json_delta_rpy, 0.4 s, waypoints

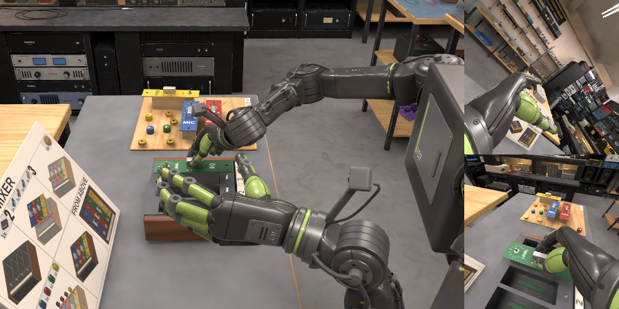R 575 -178 130, 53 6 -85, 16 -99 3, 9, tips 16 35 124, 24 59 126, 6 59 125, -10 43 56, -22 42 51. L 469 256 419, 63 -77 9, -76 -64 -13, 96, tips 15 12 123, 21 -106 124, 4 -106 125, -13 -107 122, -28 -104 102. Base. Camera 378 760 782, 9 -83 -55, -99 -12 2

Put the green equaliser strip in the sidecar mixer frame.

{"right": {"position": {"x": -1.3, "y": -0.7, "z": -16.5}, "grip": 0.00, "thumb": {"thumb_x": 3.2, "thumb_y": 19.1, "thumb_z": -7.1}, "index": {"index_x": -1.3, "index_y": -9.5, "index_z": -3.3}, "middle": {"middle_x": -1.1, "middle_y": -9.2, "middle_z": -4.0}, "ring": {"ring_x": -0.4, "ring_y": -0.5, "ring_z": -0.4}, "little": {"little_x": 0.4, "little_y": 0.0, "little_z": -0.1}}, "left": {"position": {"x": 0.2, "y": 0.5, "z": -0.2}}, "base": {"forward": 0.2, "left": 0.1, "turn_left": 0.0}}
